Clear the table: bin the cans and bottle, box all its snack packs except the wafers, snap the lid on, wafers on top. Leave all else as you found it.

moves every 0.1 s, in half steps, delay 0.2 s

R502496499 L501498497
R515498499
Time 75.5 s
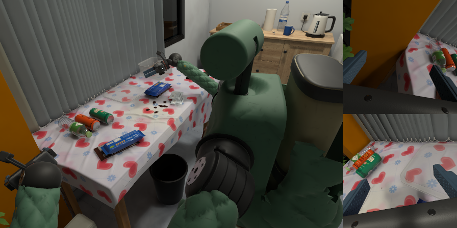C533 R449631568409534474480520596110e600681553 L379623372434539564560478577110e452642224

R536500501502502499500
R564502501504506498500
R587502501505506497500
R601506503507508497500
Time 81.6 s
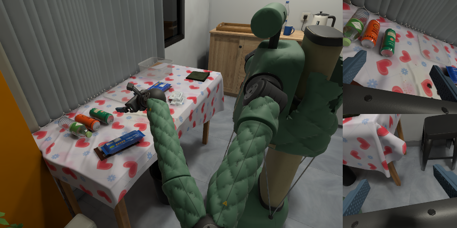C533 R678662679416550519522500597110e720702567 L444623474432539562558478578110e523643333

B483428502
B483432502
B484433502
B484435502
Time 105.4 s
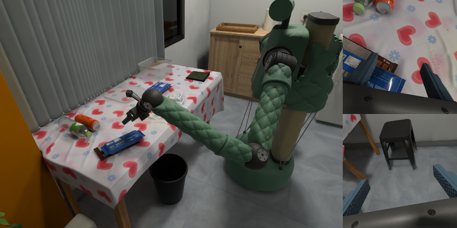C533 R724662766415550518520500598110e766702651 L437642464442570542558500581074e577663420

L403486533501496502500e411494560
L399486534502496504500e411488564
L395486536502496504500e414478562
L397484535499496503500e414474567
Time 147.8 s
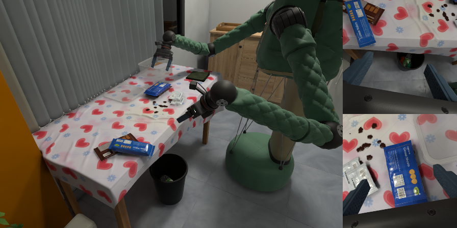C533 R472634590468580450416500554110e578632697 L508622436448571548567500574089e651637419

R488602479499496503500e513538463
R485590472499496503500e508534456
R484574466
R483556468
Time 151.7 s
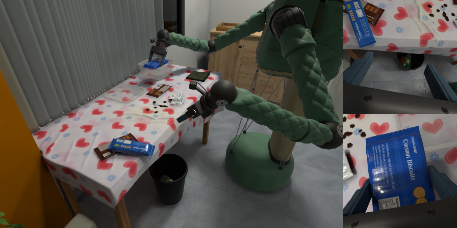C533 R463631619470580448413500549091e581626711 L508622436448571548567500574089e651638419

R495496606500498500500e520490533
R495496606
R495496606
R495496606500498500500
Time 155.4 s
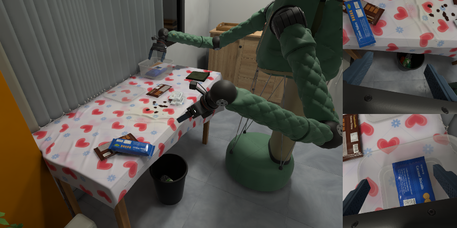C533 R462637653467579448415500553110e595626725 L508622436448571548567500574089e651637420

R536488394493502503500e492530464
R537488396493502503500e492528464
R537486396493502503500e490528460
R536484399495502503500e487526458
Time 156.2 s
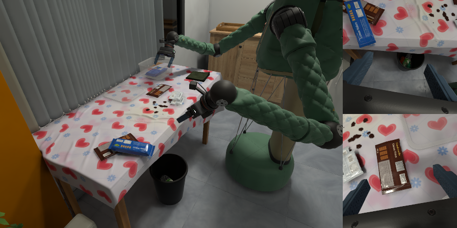C533 R477632609461572442417499555110e592638711 L508622436448571548567500574089e650637419

R510496475
hold
hold
hold
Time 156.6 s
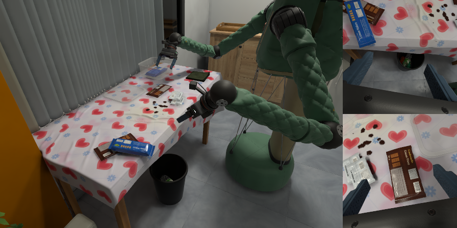C533 R479631602461571441417500555110e592639708 L508622436448571548567500574089e650637419

R499514498
R497534493
R491556486500498500500
R488570484500496500500
R487580482500496500500
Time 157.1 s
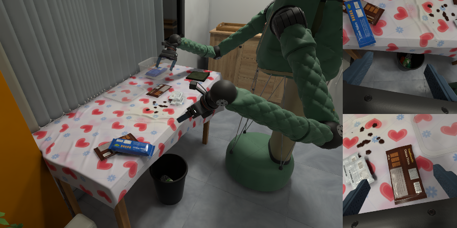C533 R478637601461571441416500555110e593642706 L508622436448571548567500574089e651637419

R488586479500496500500e506530462
R484580475
R481570469
R479556466
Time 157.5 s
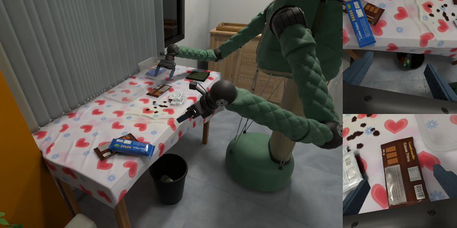C533 R474656596463571440415500552110e594647700 L508622436448571548567500574089e651637419

R482544466
R485530474
R491520480
R497508493
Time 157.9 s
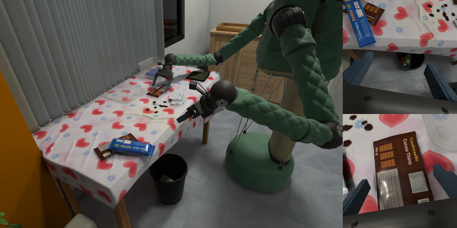C533 R470666589463571440415500552110e592650693 L508622436448571548567500574089e651637419

R501500497500498500500
hold
R503496501500500500478
hold
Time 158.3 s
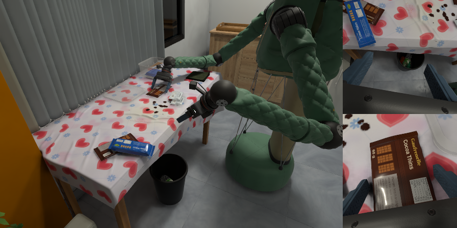C533 R469669587464571439414500552110e591650692 L508622436448571548567500574089e651637419

hold
hold
R501486502
R501466502
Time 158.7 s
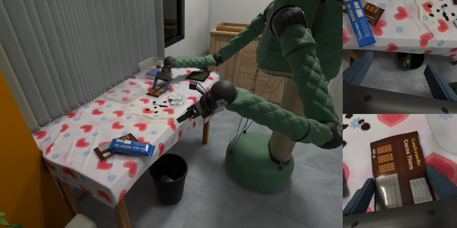C533 R469669587464571440415500552089e592650692 L508622436448571548567500574089e651637419

R503440501
R502418499
R503418501
R501432502e479482497
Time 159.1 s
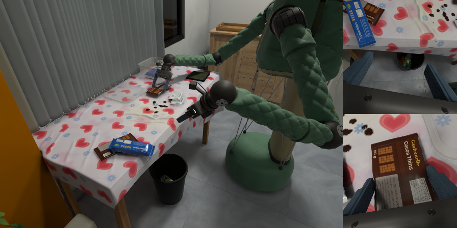C533 R469660587463571440415500552089e589646693 L508622436448571548567500574089e651637419

R503460501
R502478499
R503492501
hold
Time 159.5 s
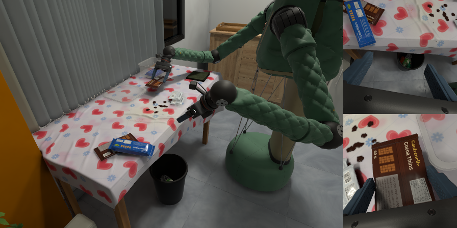C533 R469649587463571440415500552089e586644694 L508622436448571548567500574089e651637419

hold
hold
hold
R500484518
R497468537
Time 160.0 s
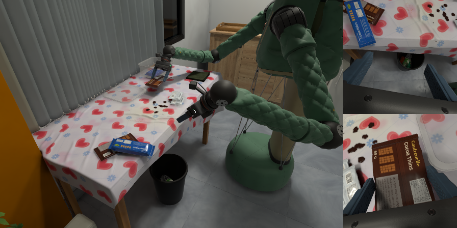C533 R469648587464571440415500552089e586644694 L508622436448571548567500574089e651637419

R494454562
R493452579
R491454593
R491462597
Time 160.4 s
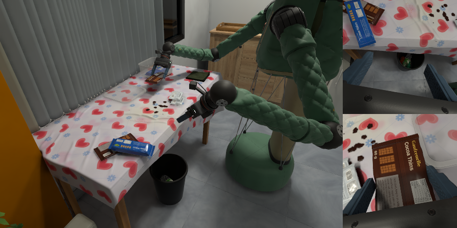C533 R468642597463571440415500552089e587639701 L508622436448571548567500574089e651637419

R490472604e513482542
R490484604
R489492607
R490496604
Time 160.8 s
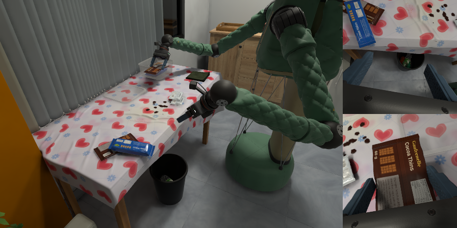C533 R465636617463571440415500552089e590635712 L508622436448571548567500574089e651638419

R490496606
R488498610
R488496605e514486524
R490500604
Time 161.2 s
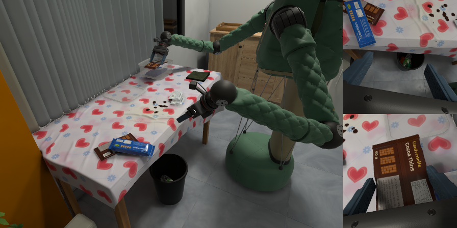C533 R463635640464571440414500552089e595631721 L508622436448571548567500574089e651638419

R492514596
R492532586
R494556554
R499572527
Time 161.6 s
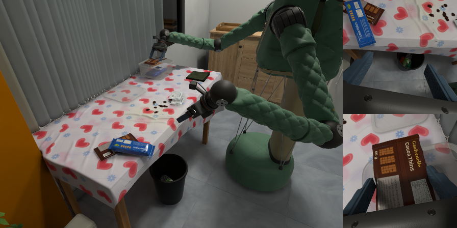C533 R460638661464571440414500552089e599629727 L508622436448571548567500574089e651637420

R502574508
R501560502
R503544501
R503534501501500502521
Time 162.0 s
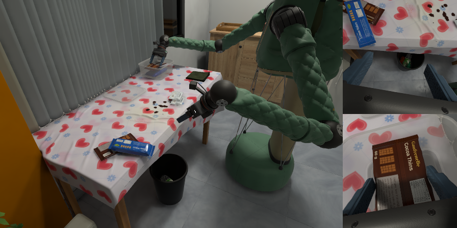C533 R459652667464571439414500552089e602633725 L508622436448571548567500574089e651637420

R503516501e498512486
hold
hold
hold
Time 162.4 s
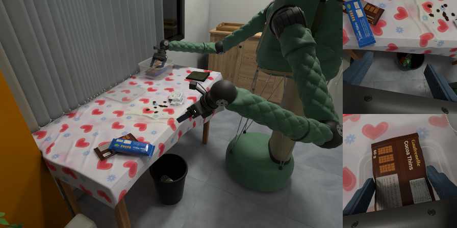C533 R459659667463571440414500552099e603635724 L508622436448571548567500574089e651637420

hold
hold
hold
R503474501
R503448501
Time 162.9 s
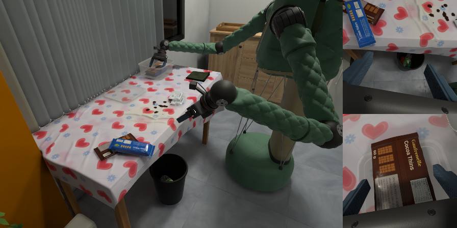C533 R459659667463571440414500552110e603635724 L508622436448571548567500574089e651637420

R505420496
R509410487500500500492
R524426458499496498500
R537452425500492500500
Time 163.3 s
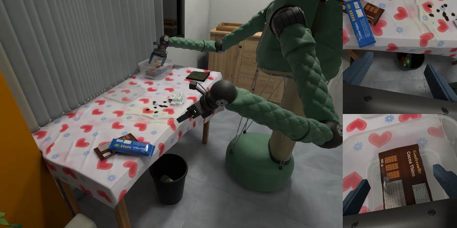C533 R460644665463571440414499552110e601631727 L508622436448571548567500574089e651637420

R548480404500488500500e492518477
R550490404500488500500
R552496398500488500500
R551494401500490500500
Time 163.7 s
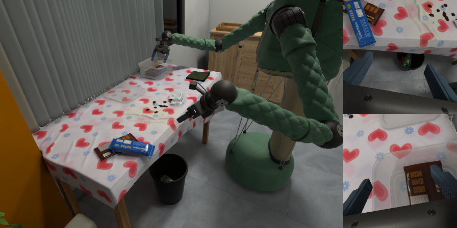C533 R469639647468571438411500546102e600633725 L508622436448571548567500574089e651637419

R553496397499488498500
R552494398499488498500
R552496400500488500500
R550496404500488500500e484522461
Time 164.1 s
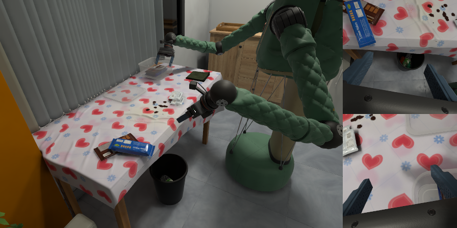C533 R479638625473572436408500538102e599636720 L508622436448571548567500574089e651637419

R551496403500488500500e481522456
R551494401500488500500
R551492401500490500500
R549494402500490500500
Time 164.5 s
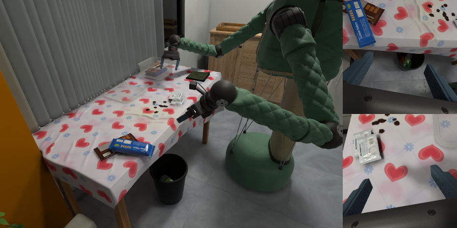C533 R490638604479572434405500530102e596640712 L508622436448571548567500574089e650637419

R550494405500488500500
R547496412500490500500
R536496432500492500500
R524496453498494501500
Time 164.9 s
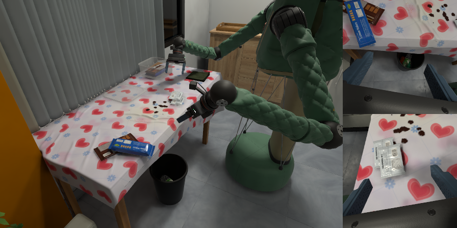C533 R500637583484572433403500523102e592642704 L508622436448571548567500574089e650637419

R514496478
hold
hold
R503496501
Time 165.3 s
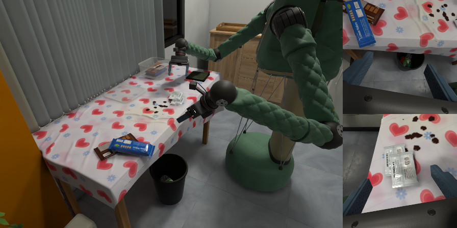C533 R503637577485572432402500521102e590643701 L508622436448571548567500574089e650637419

R502500499
R502514495e501512484
R499534489500502500500
R498558481499506498500
R495572476500506500500
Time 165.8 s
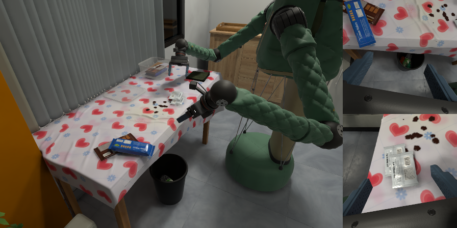C533 R502639576485572432402500521102e591646699 L508622436448571548567500574089e651637419

R496576469500506500500
R494572463
R492558460
R492548460
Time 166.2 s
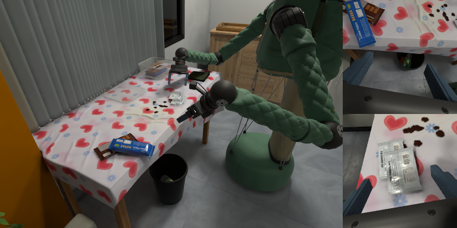C533 R501655570483572432403501525102e594651693 L508622436448571548567500574089e650637419

R494534468
R496522478
R498510492
R502500499
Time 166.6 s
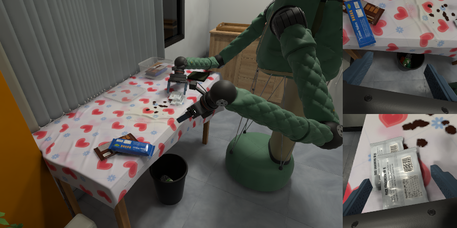C533 R499665562483572432403500525102e594654687 L508622436448571548567500574089e650637419

R503496501
R503496501500502500467
Re498504487
hold
